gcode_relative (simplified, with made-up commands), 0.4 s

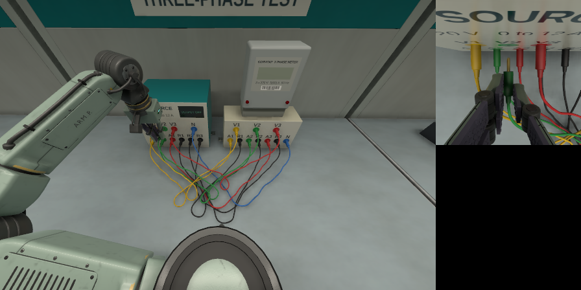R 635 217 130, 21 0 -98, -2 -100 0, 11. Base. Head 0 46. Camera 237 0 487, 70 0 -72, 0 -100 0

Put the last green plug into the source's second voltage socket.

G91 G1 X3.3 Y0.2 Z-3.0 A0.0 B0.0 C0.0 S0.1
